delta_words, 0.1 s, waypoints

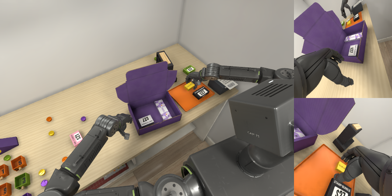R 255 761 691, 0 100 -1, -52 1 85, 47, tips 13 10 105, 18 70 105, 3 71 105, -10 71 102, -23 73 92. L -112 732 391, 0 100 0, -38 0 -92, 60, tips 12 -3 105, 17 -75 105, 3 -75 105, -10 -76 102, -23 -77 91. Base. Camera 865, -1 79 62, 100 2 0

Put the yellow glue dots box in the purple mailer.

R right 15 down 5 away 60 tipaway 1 ccw 5 open 3t500498500i500501500m500500500r500500500l500500500 L right 0 tipaway 0 open 1t500501500i500500500m500500500r500500500l500501500 B500500500
